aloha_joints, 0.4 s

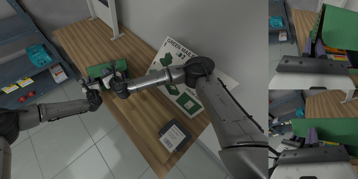R joints 80 21 -105 100 -7 -60 -74, 622 26 181, 91 35 -23, 34 -94 -8, 0. L joints 83 25 -125 94 -16 -76 -53, 653 127 114, 100 1 -8, 1 -100 0, 15. Torso joints 351. Base. Head -17 62. Camera 222 -19 661, 45 -14 -88, -30 -96 0
[1.445, 0.431, -2.178, 1.647, -0.283, -1.324, -0.928, 0.16, 1.394, 0.360, -1.830, 1.748, -0.121, -1.041, -1.295, 0.00, 0.351, 0.000, 0.000, 0.000, -0.301, 1.080]

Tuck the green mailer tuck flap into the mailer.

[1.526, 0.631, -2.160, 1.874, -0.237, -1.132, -1.010, 0.16, 1.395, 0.361, -1.830, 1.747, -0.120, -1.040, -1.296, 0.00, 0.350, 0.000, 0.000, 0.000, -0.300, 1.079]
